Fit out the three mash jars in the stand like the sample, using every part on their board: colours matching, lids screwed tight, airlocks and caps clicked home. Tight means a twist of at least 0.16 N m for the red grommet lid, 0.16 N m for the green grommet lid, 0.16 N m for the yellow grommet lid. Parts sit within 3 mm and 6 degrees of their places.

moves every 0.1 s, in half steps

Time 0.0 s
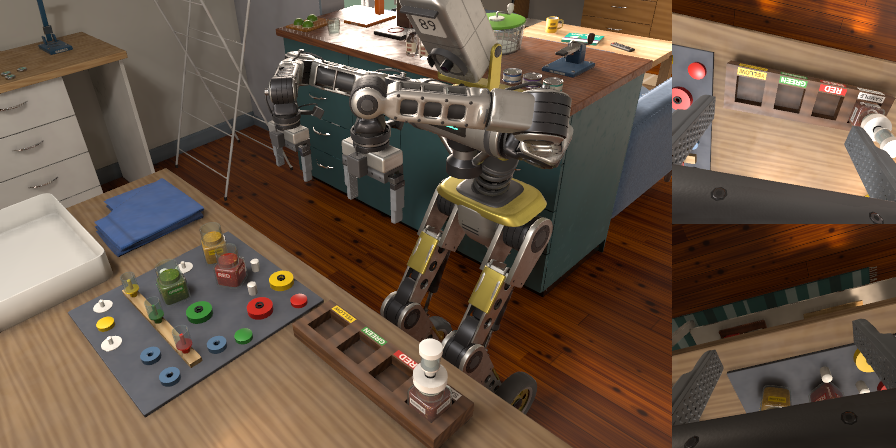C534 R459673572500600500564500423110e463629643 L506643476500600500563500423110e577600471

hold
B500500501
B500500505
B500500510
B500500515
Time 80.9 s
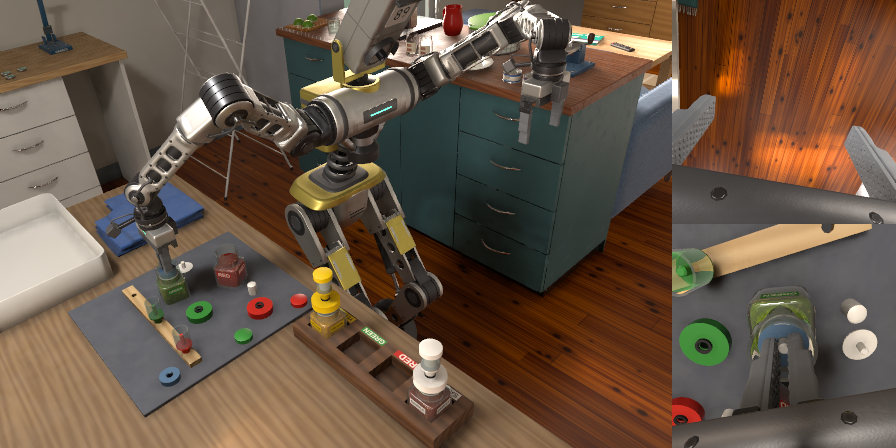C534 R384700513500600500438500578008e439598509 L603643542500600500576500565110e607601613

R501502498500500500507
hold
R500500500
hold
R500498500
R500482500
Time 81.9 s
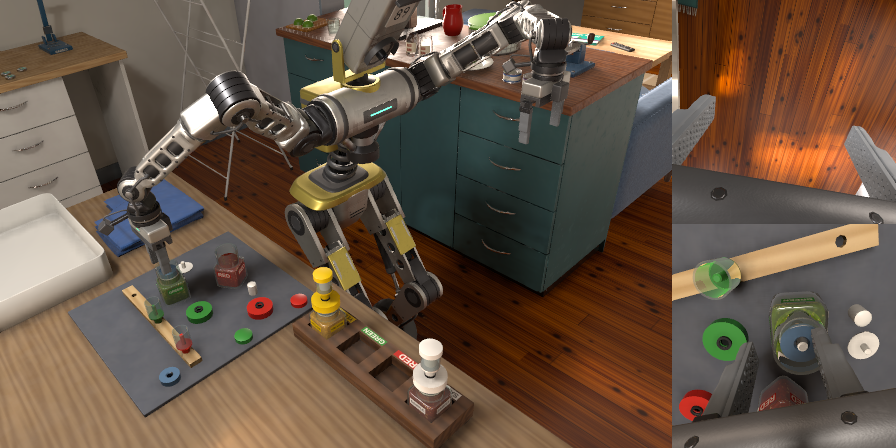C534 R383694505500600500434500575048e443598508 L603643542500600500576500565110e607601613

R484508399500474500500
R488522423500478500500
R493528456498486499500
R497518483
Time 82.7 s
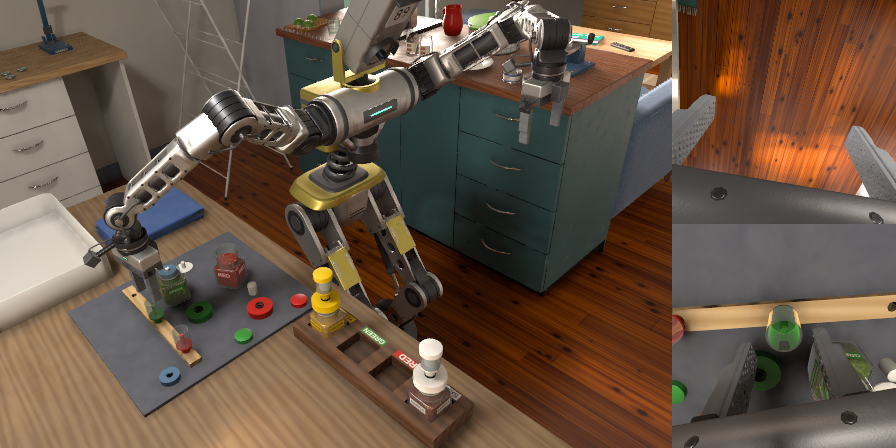C534 R380698488499600500423499563048e440605504 L603643542500600500576500565110e607601613

R502530501
R502534501
R499530502
R500520500
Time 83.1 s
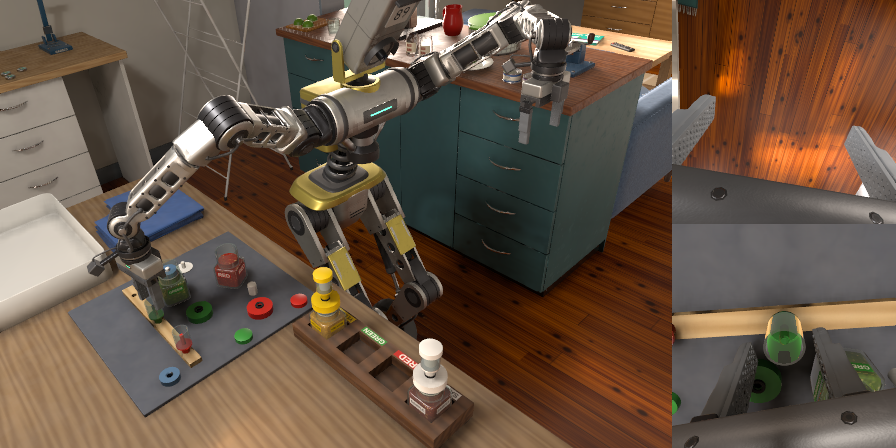C534 R381705488500600500423500563048e437607504 L603643542500600500576500565110e607601613

R500512500
R500506500
hold
hold
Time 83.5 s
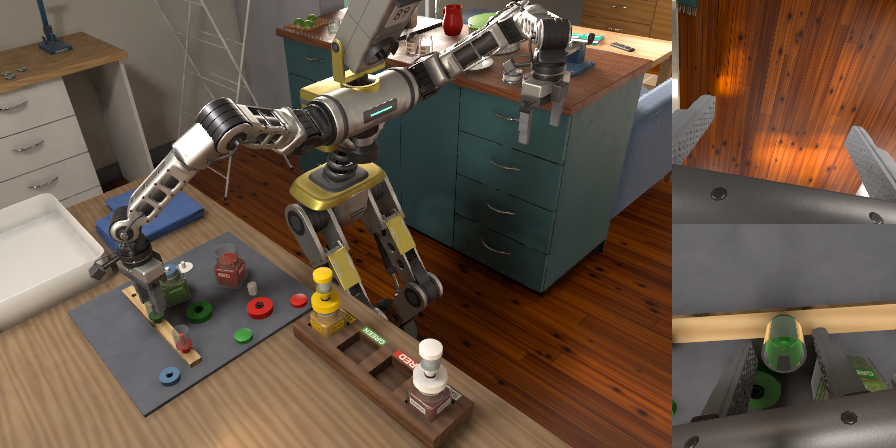C534 R381706488500600500423500563048e437608504 L603643542500600500576500565110e607601613

R500500500501500498476
hold
R500500500500500500500
hold
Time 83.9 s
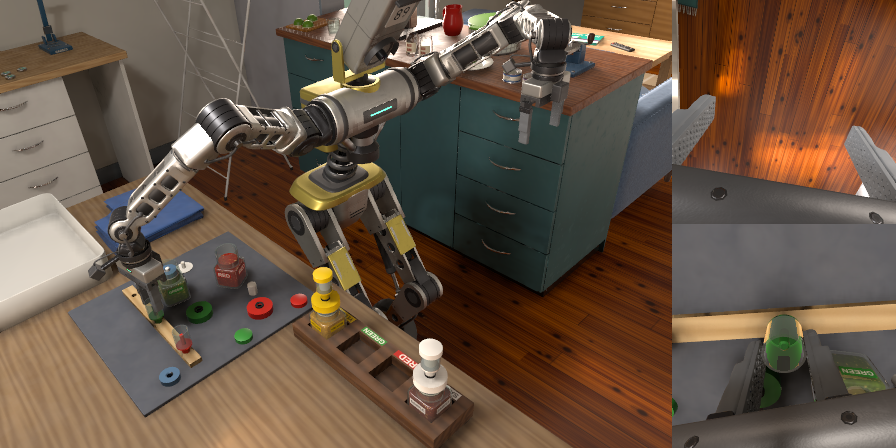C534 R381706488500600500423500563032e436608504 L603643542500600500576500565110e607601613

R500498500
R500484500
R505466502
R529456509500494500500
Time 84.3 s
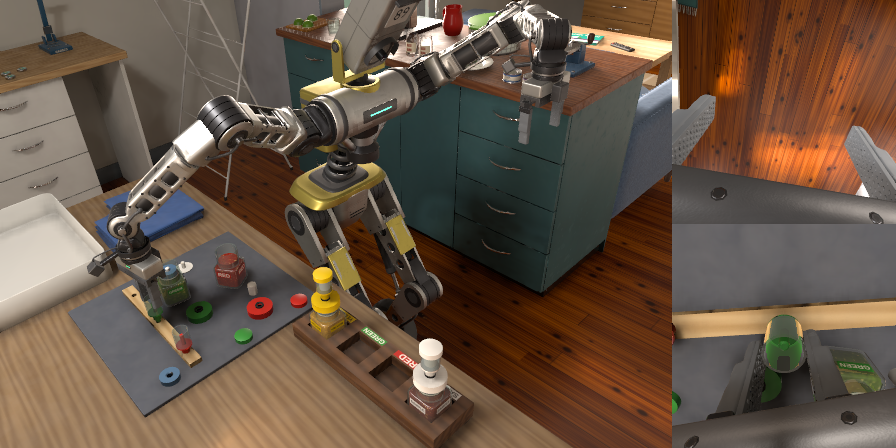C534 R381703489500600500423500563032e438606504 L603643542500600500576500565110e607601613

R554458515500490500500
R577474523500484500500
R591494527500480500500
R574508522503484499500
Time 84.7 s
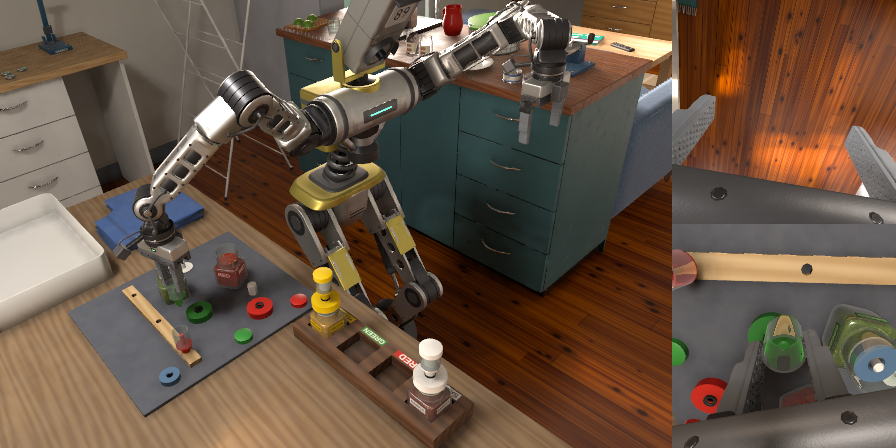C534 R394697492500600499417500556032e450595508 L603643542500600500576500565110e607601613

R544512513503490499500
R519508506
R505502502
hold
